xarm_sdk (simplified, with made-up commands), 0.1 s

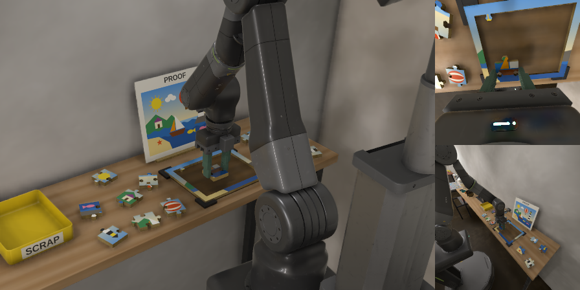R 462 -72 56, 2 0 -100, 14 -99 0, 47. Base. Camera -574 586 822, 73 -47 -49, -51 -86 5
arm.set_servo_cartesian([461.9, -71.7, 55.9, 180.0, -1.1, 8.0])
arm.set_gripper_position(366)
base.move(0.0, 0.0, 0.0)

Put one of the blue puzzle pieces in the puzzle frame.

arm.set_servo_cartesian([456.7, -88.5, 40.3, 179.8, 0.2, 8.4])
arm.set_gripper_position(315)
base.move(0.1, 0.0, 0.0)
